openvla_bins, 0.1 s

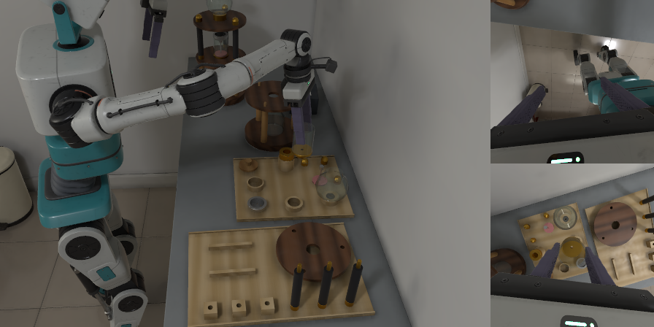R 161 -83 1255, 16 81 57, -36 58 -73, 57. L -312 -387 1497, -25 80 54, 31 60 -74, 128. Base. Camera 984, 0 -78 -63

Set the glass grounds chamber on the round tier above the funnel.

129 124 128 128 131 131 98 128 128 128 128 128 128 255 128 128 128
